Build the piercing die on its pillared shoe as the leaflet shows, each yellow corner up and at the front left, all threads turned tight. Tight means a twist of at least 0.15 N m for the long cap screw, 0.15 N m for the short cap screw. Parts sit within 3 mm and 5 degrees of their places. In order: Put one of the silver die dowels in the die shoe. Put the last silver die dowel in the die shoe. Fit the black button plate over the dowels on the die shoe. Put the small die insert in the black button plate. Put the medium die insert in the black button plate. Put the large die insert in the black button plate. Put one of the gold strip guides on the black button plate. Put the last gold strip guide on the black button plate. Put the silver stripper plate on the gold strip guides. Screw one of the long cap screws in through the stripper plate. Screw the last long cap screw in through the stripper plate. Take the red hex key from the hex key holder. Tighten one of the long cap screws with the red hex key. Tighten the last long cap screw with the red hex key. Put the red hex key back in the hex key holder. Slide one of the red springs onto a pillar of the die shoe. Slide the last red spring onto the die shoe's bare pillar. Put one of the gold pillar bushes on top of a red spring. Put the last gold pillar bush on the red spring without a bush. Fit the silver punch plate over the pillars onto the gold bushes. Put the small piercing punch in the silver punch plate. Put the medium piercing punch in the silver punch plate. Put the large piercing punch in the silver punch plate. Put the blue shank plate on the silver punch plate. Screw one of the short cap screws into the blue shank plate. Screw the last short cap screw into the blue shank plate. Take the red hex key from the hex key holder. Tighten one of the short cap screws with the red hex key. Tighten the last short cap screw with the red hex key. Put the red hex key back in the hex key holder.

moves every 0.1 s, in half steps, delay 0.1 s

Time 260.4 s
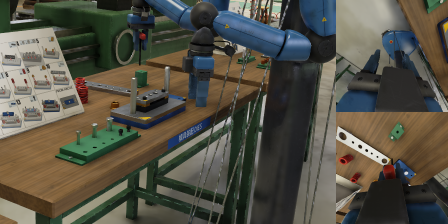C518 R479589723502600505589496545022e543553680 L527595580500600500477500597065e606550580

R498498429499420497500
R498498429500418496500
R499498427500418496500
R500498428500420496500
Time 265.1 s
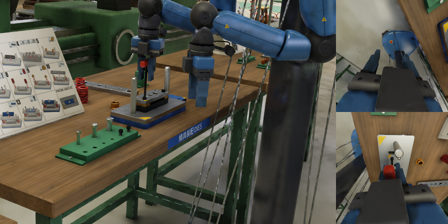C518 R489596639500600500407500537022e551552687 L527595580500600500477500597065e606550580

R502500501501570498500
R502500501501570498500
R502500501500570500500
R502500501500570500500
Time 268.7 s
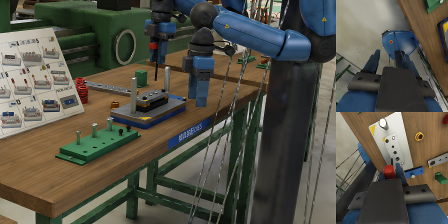C518 R497584651498600499424499566022e564549694 L527595580500600500477500597065e606550580

R519502530503414499500
R519506530503414499500
R518514529503418499500
R515522525503426499500
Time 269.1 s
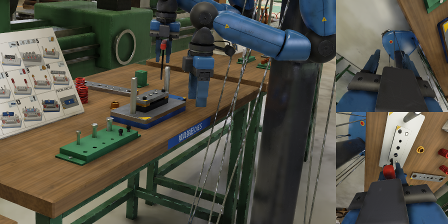C518 R502585659499600500400499498022e571547696 L527595580500600500477500597065e606550580

R512530519503448499500
R507532511501472498500
R503522506
R502512501500498500500
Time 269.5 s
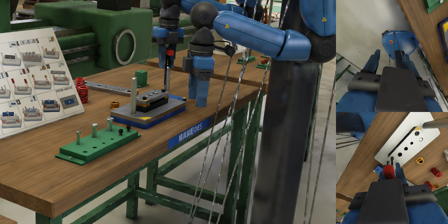C518 R505591663500600501409500458022e576545696 L527595580500600500477500597065e606550580

hold
R500502500
hold
hold
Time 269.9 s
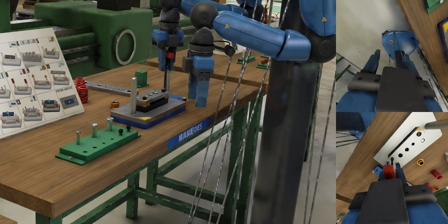C518 R505593663500600501410500457022e577545696 L527595580500600500477500597065e606550580

hold
R496504507502498501500
R493508512503496499500
R497512510
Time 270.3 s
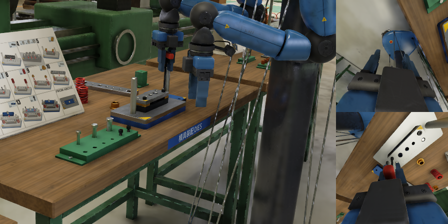C518 R504594664500600501410500457022e577545696 L527595580500600500477500597065e606550580

R498512503500500500500
R500508500499512502500
R502504501500528500500
R502500501500548500500
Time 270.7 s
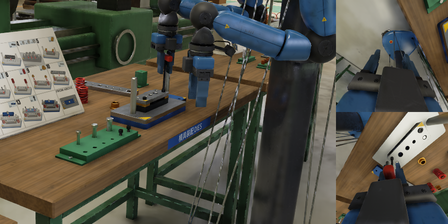C518 R504596665500600501407500462022e578545695 L527595580500600500477500597065e606550580

R500498500500562500500
R502500501501568498500
R502500501501568498500
R502500501502568501500
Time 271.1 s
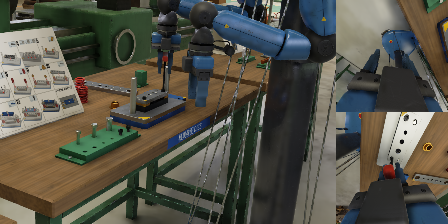C518 R504596665501600501400501508022e577545695 L527595580500600500477500597065e606550580

R502498501502568501500
R502498501500570500500
R502498501501570498500
R502498501501568498500
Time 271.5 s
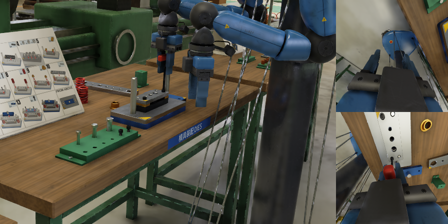C518 R504596665500600501418500558022e578545695 L527595580500600500477500597065e606550580

R502498501501568498500
R503498499500570500500
R503498499500568500500
R503498499501568498500
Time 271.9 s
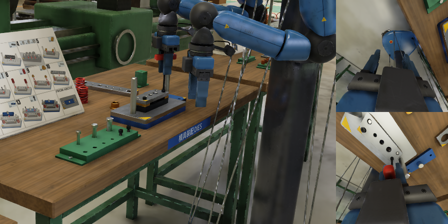C518 R504596665501600500458500591022e578545695 L527595580500600500477500597065e606550580

R501498498501568498500
R503498499501568498500
R503498499500570500500
R503498499500570500500
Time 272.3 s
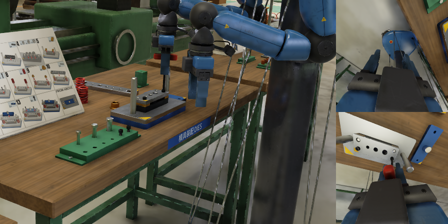C518 R504596665501600500509500600022e577545695 L527595580500600500477500597065e606550580

R501498498498568499500
R501498498498556499500
R501500498498542499500
R501500498498532499500
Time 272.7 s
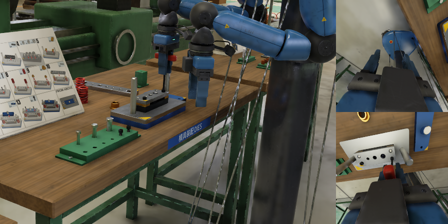C518 R504596665500600500551500586022e578545695 L527595580500600500477500597065e606550580

R501498498501524498500
hold
R501498498498506499500
hold
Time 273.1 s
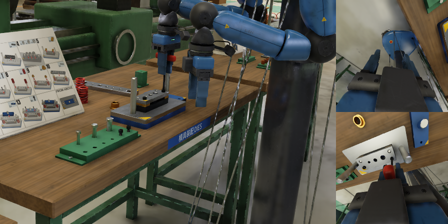C518 R504596665500600500562500579022e578545695 L527595580500600500477500597065e606550580

hold
R501498498498492499500
R501498498498486499500
R501490498501488498500
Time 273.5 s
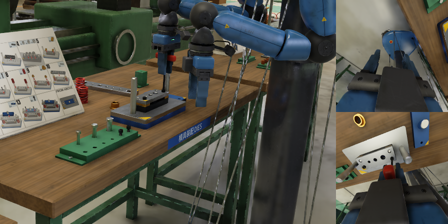C518 R504596665500600499559500581022e578544695 L527595580500600500477500597065e606550580

R500478500
R494466506500502500500
R486462515502506501500
R472474532508518502500
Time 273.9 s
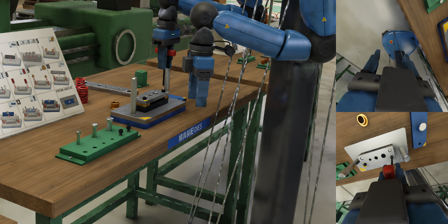C518 R504592665501600500557500582022e577545694 L527595580500600500477500597065e606550580

R459488550517530503500
R446498568522540502500
R438502582524548503500
R440504594522552502500
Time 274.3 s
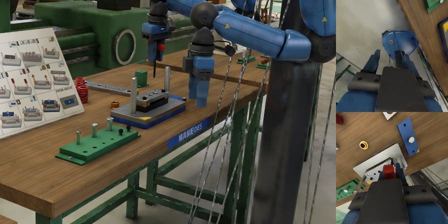C518 R494589678501599512576492564022e571548687 L527595580500600500477500597065e606550580

R447506601518552501500
R459506606511554502500
R470504606503554502500
R481500607497554505500
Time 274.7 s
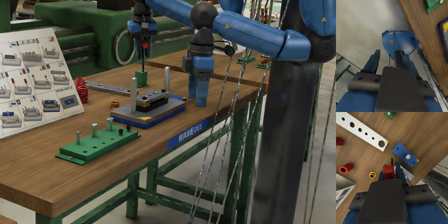C518 R483590700507598519595488528022e557552679 L527595580500600500477500597065e606550580

R490498608493552508500
R498498610492552509500
R501498609491552511500
R503502606491550511500
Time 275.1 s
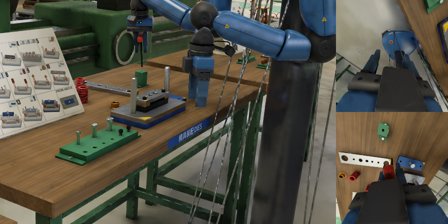C518 R481590724507599510599494489022e545553679 L527595580500600500477500597065e606550580

R501506600491546511500
R500514586491540511500
R502524568493532508500
R502528543497520505500
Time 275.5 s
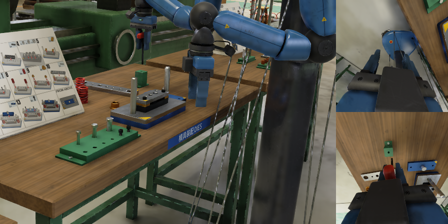C518 R481591742502600501592499460022e535553687 L527595580500600500477500597065e606550580

R502528524500510504500
R501520510
R499510502
hold
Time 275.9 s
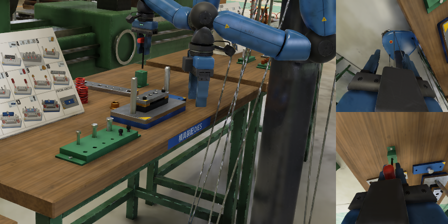C518 R482597749499600499587501451022e534552690 L527595580500600500477500597065e606550580

R500502500
hold
hold
R501500498
hold
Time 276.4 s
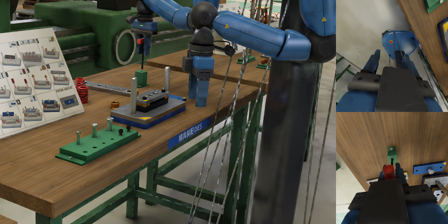C518 R482598749499600500587501451022e534552690 L527595580500600500477500597065e606550580

hold
hold
R497504494498502499500
R494508487
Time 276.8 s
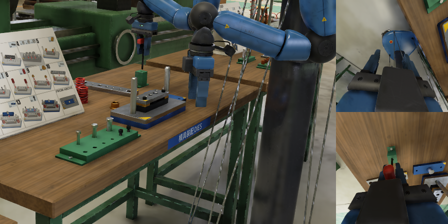C518 R482598749499600500587501451022e534552690 L527595580500600500477500597065e606550580

R497512489
R500516496
R500510500
R500504500
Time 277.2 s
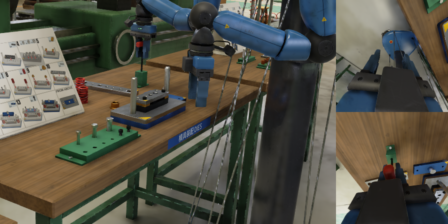C518 R481601747500600499587500450022e534552689 L527595580500600500477500597065e606550580

hold
hold
R500510500
R500524500
R500536500
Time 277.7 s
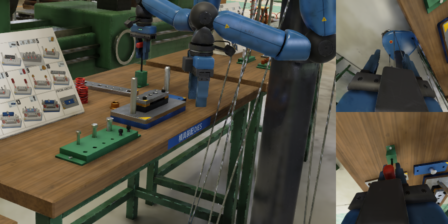C518 R481602747499600499587500450022e534552689 L527595580500600500477500597065e606550580

R500540500
R500536500
R500528500
R500518500
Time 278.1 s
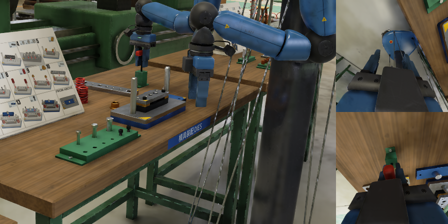C518 R481611747500600499587500451022e535552689 L527595580500600500477500597065e606550580

R501510498500500500514
hold
R500500500
hold
